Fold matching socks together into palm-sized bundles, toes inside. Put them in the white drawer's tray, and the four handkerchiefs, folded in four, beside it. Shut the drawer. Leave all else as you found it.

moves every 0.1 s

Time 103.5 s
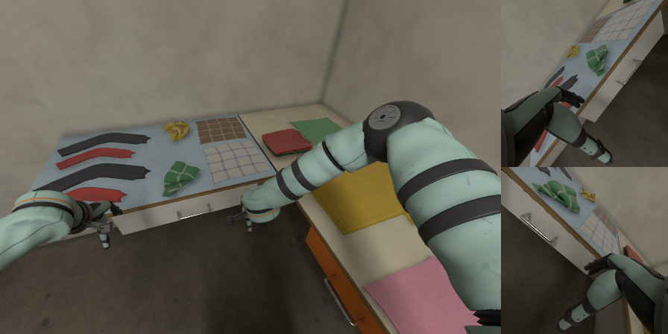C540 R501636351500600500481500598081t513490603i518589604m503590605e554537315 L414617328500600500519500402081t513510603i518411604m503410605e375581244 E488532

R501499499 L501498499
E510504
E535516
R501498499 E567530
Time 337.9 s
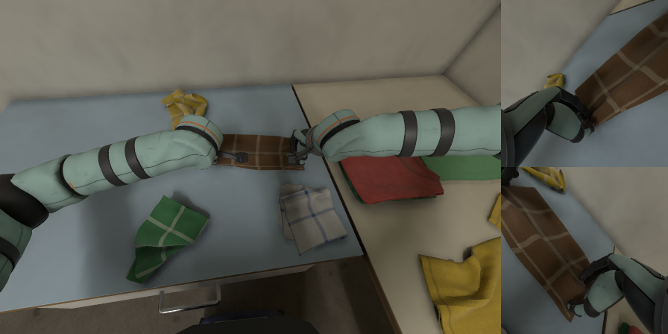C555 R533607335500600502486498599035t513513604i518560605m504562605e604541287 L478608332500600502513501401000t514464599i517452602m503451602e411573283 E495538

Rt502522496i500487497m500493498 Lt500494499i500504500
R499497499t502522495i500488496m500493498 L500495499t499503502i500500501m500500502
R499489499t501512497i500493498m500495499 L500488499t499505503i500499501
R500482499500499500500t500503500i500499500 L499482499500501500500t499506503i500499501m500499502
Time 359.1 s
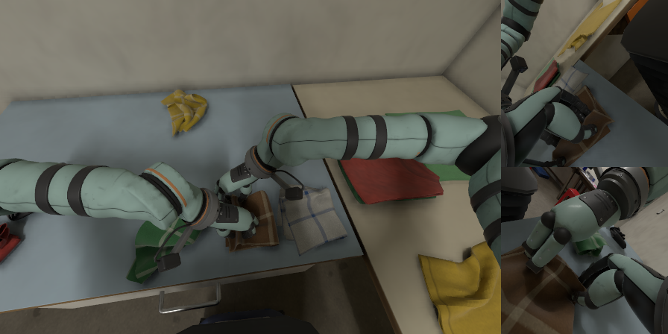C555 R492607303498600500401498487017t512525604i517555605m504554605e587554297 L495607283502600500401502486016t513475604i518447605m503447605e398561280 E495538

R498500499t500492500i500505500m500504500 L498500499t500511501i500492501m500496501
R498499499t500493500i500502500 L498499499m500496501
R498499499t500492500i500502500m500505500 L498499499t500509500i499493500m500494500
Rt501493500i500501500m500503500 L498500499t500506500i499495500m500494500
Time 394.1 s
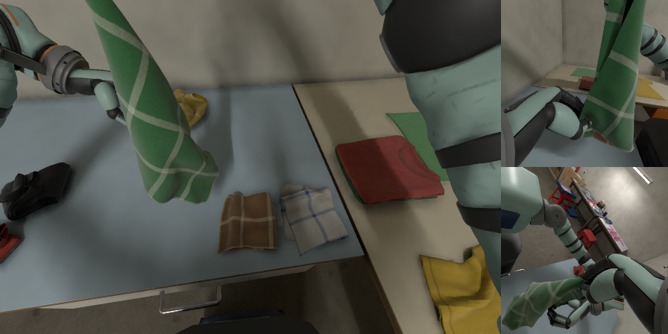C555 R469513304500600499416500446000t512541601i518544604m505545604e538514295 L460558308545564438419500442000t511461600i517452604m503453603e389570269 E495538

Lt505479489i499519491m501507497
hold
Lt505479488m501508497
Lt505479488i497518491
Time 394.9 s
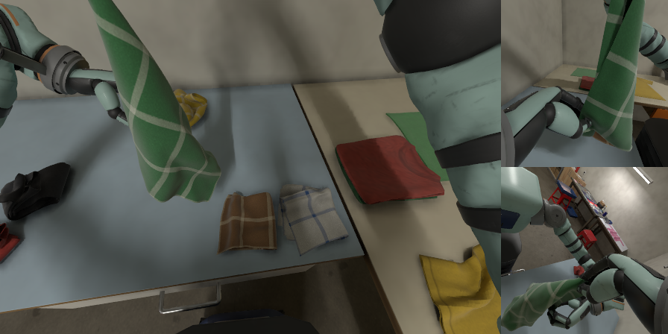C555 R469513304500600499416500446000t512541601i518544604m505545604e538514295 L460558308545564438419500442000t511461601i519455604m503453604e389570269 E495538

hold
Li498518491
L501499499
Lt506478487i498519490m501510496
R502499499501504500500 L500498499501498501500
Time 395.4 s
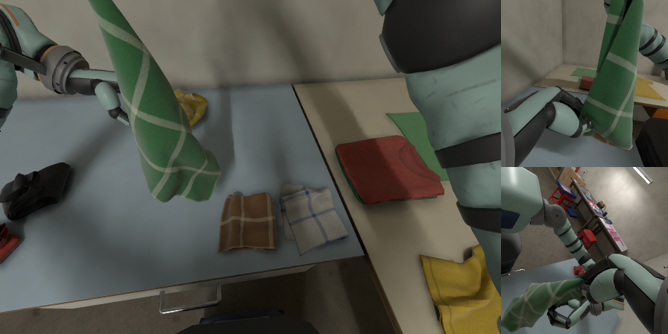C555 R469514304500600499416500446000t512541601i518544604m505545604e538514295 L460558308545564438419500442000t510460601i518454605m503453604e389570269 E495538

R504499500501509500500 L499497499502495501500
R507500502500512500500 L498497498502493501500
R509501503500514500500 L497496498502492502500e496503494
R510502504500515500500 L496496498502492503500
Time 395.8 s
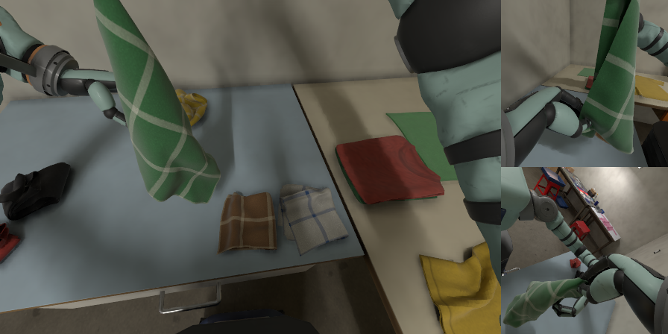C555 R471514306500600500408500461000t512541601i518544604m505545604e544515297 L459558308549567444425500434000t510460601i518454604m504453604e387570266 E495538

R511502505500516501500 L496496498502491502500
R511502505500517501500 L496495499503490502500
R512503505500516500500 L496495499503490503500
R512503505500516500500 L497495498502491503500
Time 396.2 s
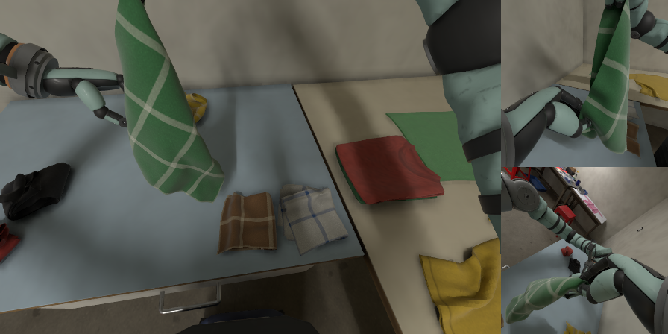C555 R475516308500600500401500485000t512541601i518544604m505545604e553517298 L457557308554571454435500424000t510460601i518454604m504453604e383569262 E495538

R511503504500516500500 L497494499502492503500
R512503504500516500500 L497494499502492503500i498519490
R513504505500516500500 L497494499502491503500
R513505505500516500500 L498493500502490504500
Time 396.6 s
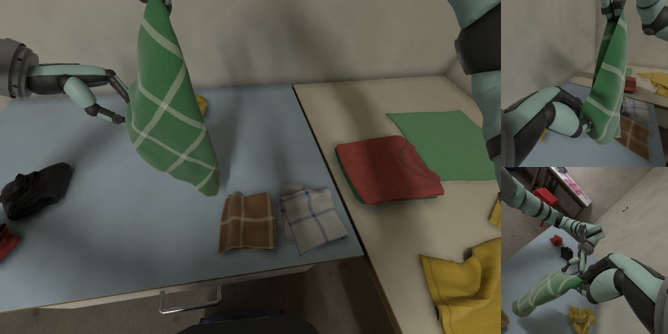C555 R480518311500600500401500510000t512541601i518544604m505545604e561517298 L455555309556574464446500416000t511460601i519455604m504453605e380566259 E495538

R514506505500517500500 L498492501502490504500t506477487m500510495
R514505504500517500500 L498493501502491504500
R513505504500516500500 L499493500502491504500
R512504504500515500500 L499493500502491504500m501510495e498494499
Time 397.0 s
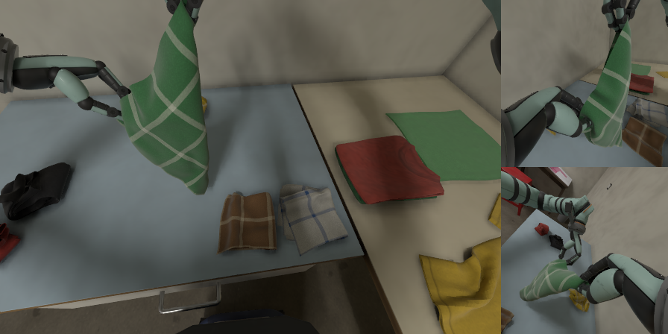C555 R485522313500600500406500535000t512541601i518544604m505546604e569516297 L454553310556579474459499409000t510460601i519456604m503454604e377561257 E495538

R511504503500514500500e509502499 L499494500502492503500i497519491
R508502502500512500500e506500499 L499495500502493503500
R505501501500510500500i499483491 L500497499501494502500i497519490
Rt505522487 Lt506477486m501511495
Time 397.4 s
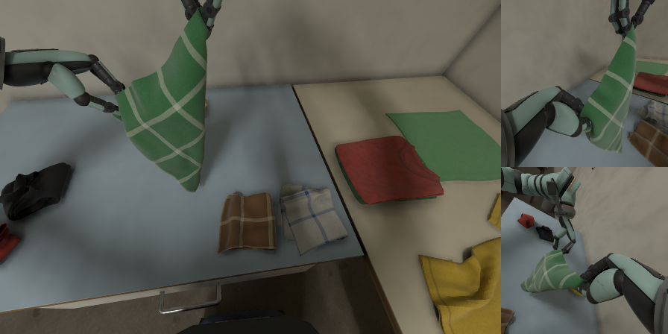C555 R488524315500600500415500552000t512541601i518545604m505546605e573515296 L453551310555581483470500405000t510460601i519456605m503454604e376559256 E495538

L500499499
hold
Li497519490
hold
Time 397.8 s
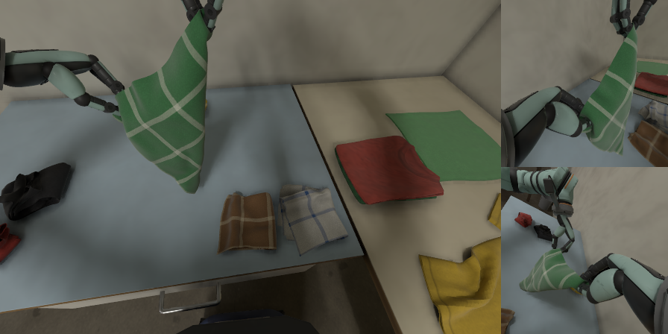C555 R488524315500600500415500553000t511541601i517545604m505546605e573515296 L453551311555581483470500405000t510460601i519456605m503454605e376559256 E495538

R501497498500499500500 L501499498500501500500
R500496497500494500500 L501500498500503499500
R497495497500490500500 L501501499499506498500
R494494496500487500500 L502502499498508497500
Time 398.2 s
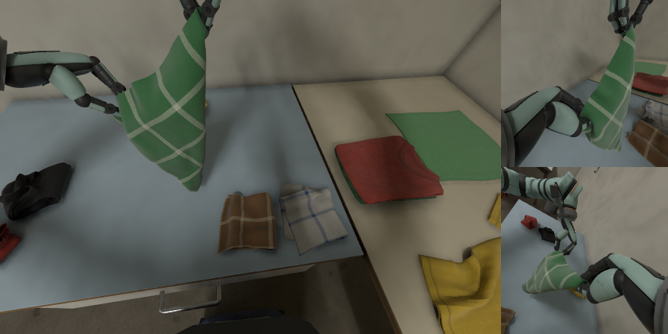C555 R487523314500600499411500546000t511541601i517545604m505546605e571516297 L454552310556580480466500406000t510460601i519456605m503454605e376560257 E495538

R491492495501485500500 L502504498498509497500
R489491494501483500500 L502504497498509496500
R488491492500482500500 L503504497498510496500
R487490492500482500500 L503505497498510496500
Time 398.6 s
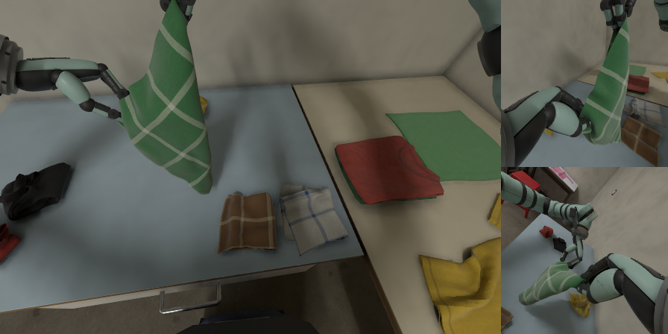C555 R482520312500600500403500523000t511541601i517545604m505546605e565517298 L454554309556576469452499412000t510460601i519457605m503454605e378564258 E495538

R488491493500482500500 L504505497498510496500
R488492492500482501500 L503503498498510496500
R489493492500483501500 L503502499498510496500
R490493493500483500500 L503502498498510497500
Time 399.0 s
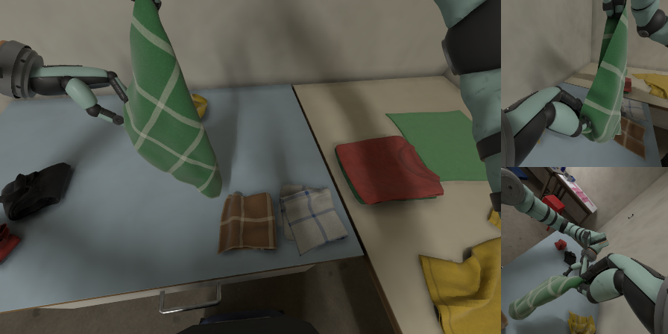C555 R477517309500600500400500495000t511541601i517545604m505546605e556517298 L455556309555572458439500420000t510460601i518457604m502454605e381568261 E495538

R490493492500483500500 L504502498498511497500
R490494491500482500500 L503501499498511498500
R490495492501482500500 L503501499498511498500
R491495493501483501500 L503501499497510498500
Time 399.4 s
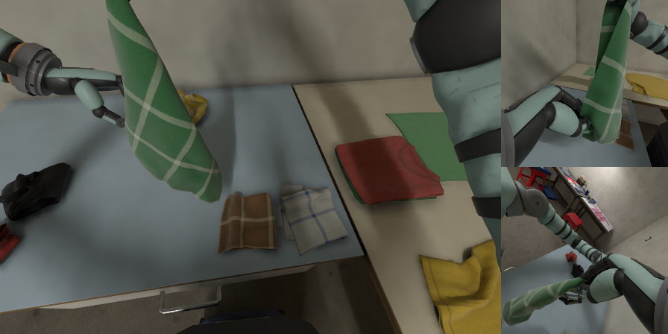C555 R472515306501600500405500468000t511541601i517545604m505546605e546515297 L456557308550568446427500432000t509459601i518458604m502454605e384569264 E495538

R493495493500485501500 L503501499497509498500
R495496494500487500500 L503500499498508498500
R498497496500490500500 L502499499499506498500
R500497497500495500500
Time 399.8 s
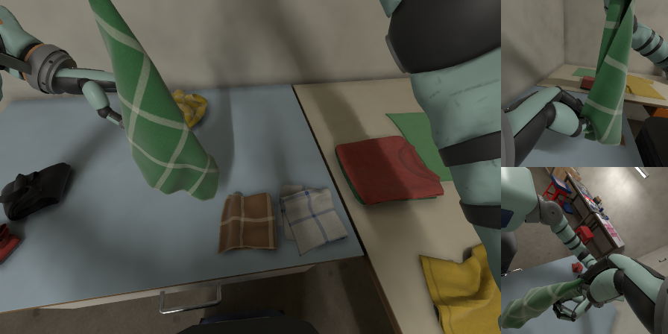C555 R469514305500600500413500450000t511541601i517545604m505546605e540514295 L457558308545564438419500441000t509459601i518458604m502454605e387569267 E495538

L502499499
Lt508477487
hold
Lt508478487i498516491
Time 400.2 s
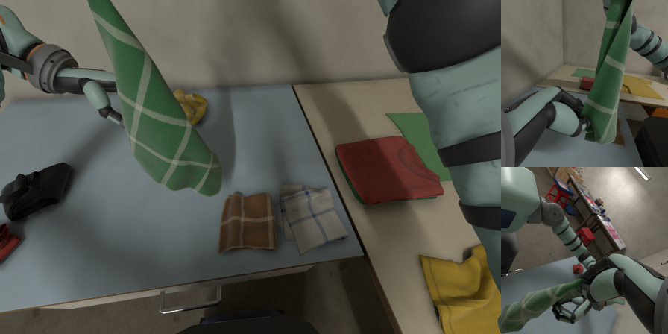C555 R469514304500600500414500449000t511541601i517545604m505546605e539514295 L457558308545564438419501442000t509459601i518459604m502453605e387569268 E495538

Lt506487494i498510495m502508496
Lt505502501i499499500m501501499
Lt504511503i500494501m501498500
Lt506512504i501493501
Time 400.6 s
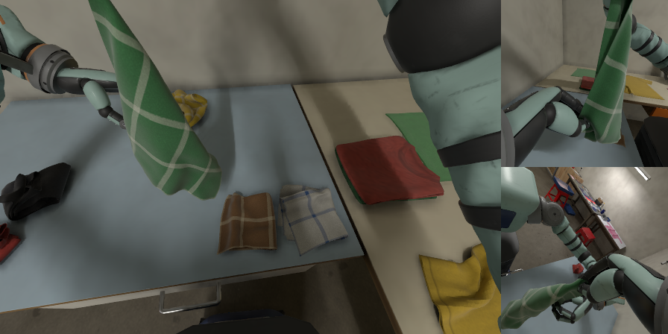C555 R469514304500600500414500449000t511541601i517545604m505546605e539514295 L457558308545564438419501442000t508461601i517456605m503451606e387569267 E495538

Lt507513504i501493501m500500499
Lt504509501i501494500m500498499
R501499499 Lt500505500i500496500m500496500
Lt499502500i500498500m500497500
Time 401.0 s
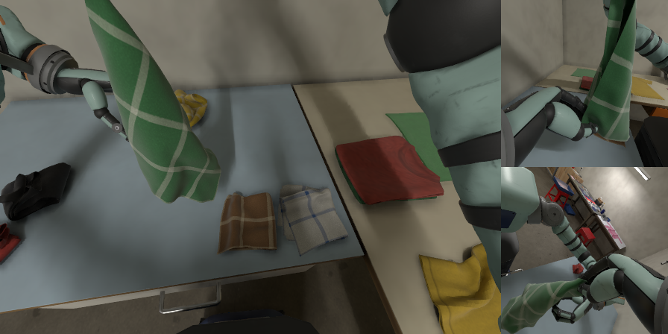C555 R468514304500600500414500449000t511541601i517545604m505546605e539514295 L457558308545564438419501441012t514474605i518448605m503450605e387569267 E495538

Lt499500500
Lt499503500i500497500m500496500
hold
hold
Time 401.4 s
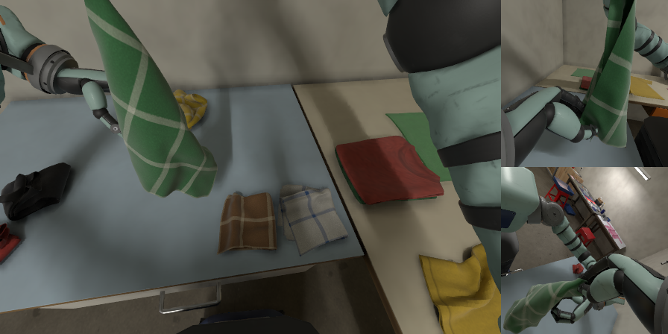C555 R468514304500600500414500449000t511541601i517545604m505546605e539514295 L457558308545564438419501441017t513476605i518446605m503446605e387569267 E495538

Lt500501500
Lt500503500i500497500m500497500
Li500497500m500497500
Li500497500
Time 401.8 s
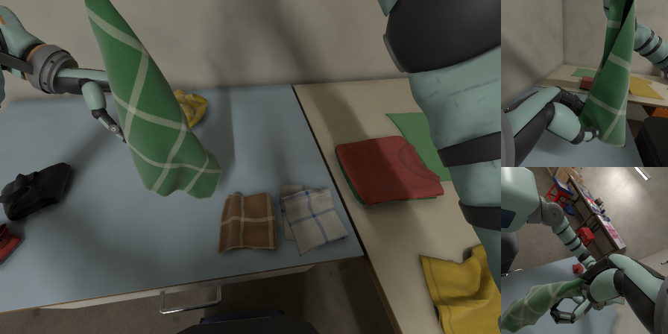C555 R468514304500600500414500449000t511541601i517545604m505546605e539514295 L457558308545564438419501441023t513478605i518443605m503443605e387569267 E495538

hold
hold
hold
L500497500
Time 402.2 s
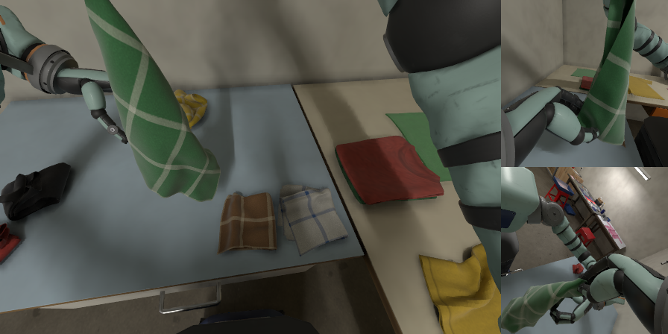C555 R468514304500600500414500449000t511541601i517545604m505546605e539514295 L457558308545564438419501441025t512479605i518441605m503442605e387569267 E495538

L500495501
L499492503
L498490505e505495508
L497488507e506493509
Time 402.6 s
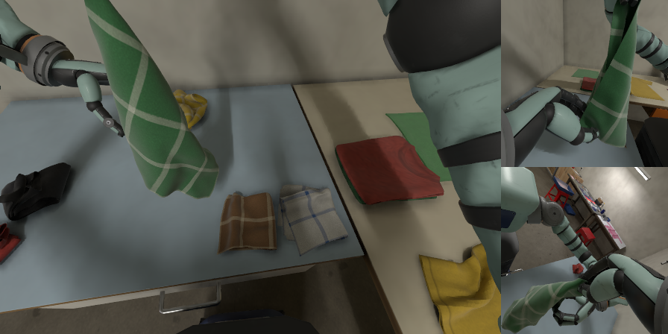C555 R468514304500600500414500449000t511541601i517545604m505546605e539514295 L456555310545564438419501442025t512479605i518441605m503442605e388567269 E495538

L497487507e505491509
L497486507
L497487507
L498487506
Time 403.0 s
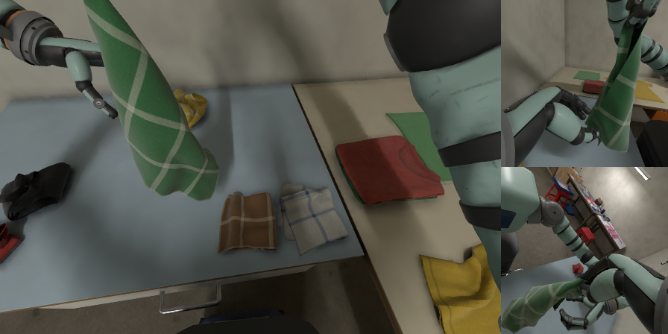C555 R468513304500600500414500449000t511541601i517545604m505546605e539514295 L454550313545564438419501442025t512479605i518441605m503442605e389562272 E495538

L498489505
L499492503
L500495502
hold
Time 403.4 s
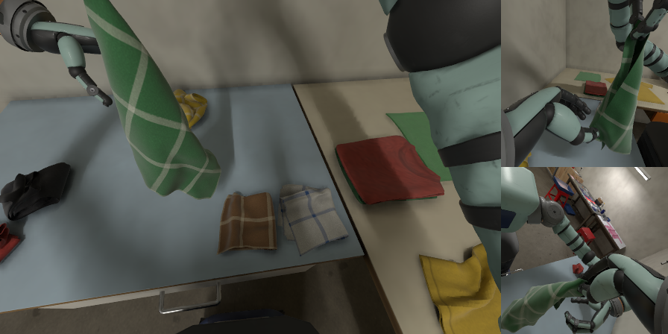C555 R468513304500600500414500449000t511541601i517545604m505546605e539514295 L453547315545564438419501442025t512479605i518441605m503442605e390559273 E495538

hold
hold
hold
hold
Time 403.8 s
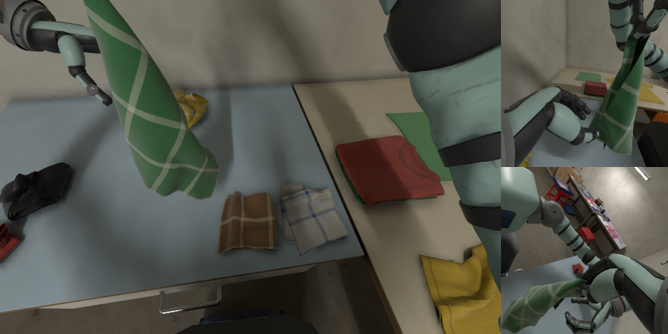C555 R468513304500600500414500449000t511541601i517545604m505546605e539514295 L453547315545564438419501441025t512479605i518441605m503442605e390559273 E495538

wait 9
L502499498
L503501498i500501500
L504503498500499501500
L505504498t500499500m500501500
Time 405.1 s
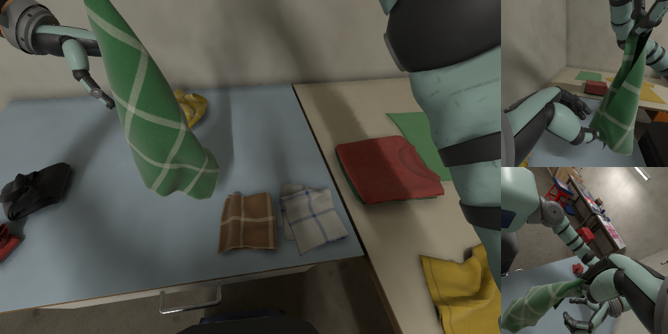C555 R468513304500600500414500449000t511541601i517545604m505546605e539514295 L454548315545564438419500441025t512480605i518442605m503442605e390560273 E495538

L505505497500499500500
L506507497t500498500
L506508497500499500500t500499500i500501500
L506507497t500499500
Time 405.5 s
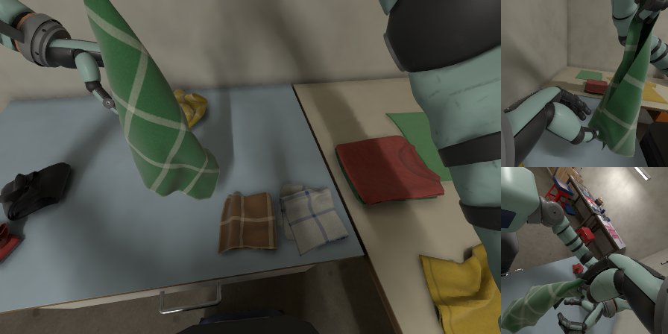C555 R468513304500600500414500449000t511541601i517545604m505546605e539514295 L456552314546564439420500440023t513478605i518443605m503443605e390563272 E495538

L505506497500499500500m500501500
L504506496
L504506495
L504506494
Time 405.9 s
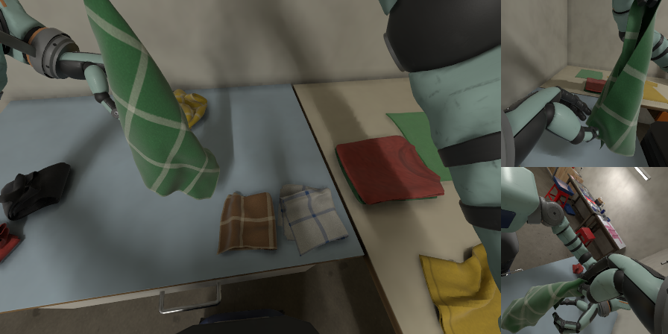C555 R468513304500600500414500449000t511541601i517545604m505546605e539514295 L458555313547564439421500439022t513478605i518443605m503443605e390566271 E495538

L503506493
L502505493
L502504494
L502502495
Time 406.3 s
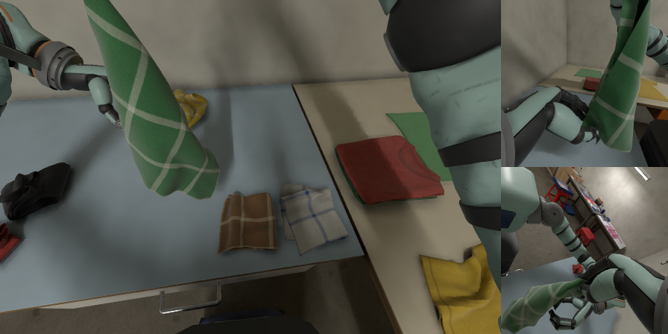C555 R468513304500600500414500449000t511541601i517545604m505546605e539514295 L458558310547564439421500439022t513478605i518443605m503443605e389569269 E495538

L502500497
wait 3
Lt500498500i500501500m500501500
Lt501493498i500505499m500502499
Lt500496500i500504500m500504500
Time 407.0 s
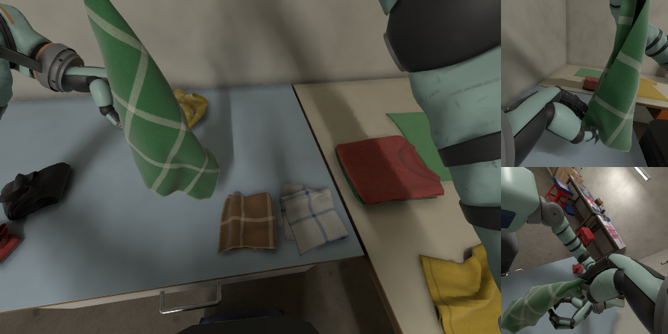C555 R468513304500600500414500449000t511541601i517545604m505546605e539514295 L458558310547564439421500439019t513476604i518444605m503444605e388569269 E495538

Lt501491498i500506499m500503499
Lt499501501i500500501m500501501
Lt500497499i500503499m500501499
L500499499t500491497i499507498m500504499
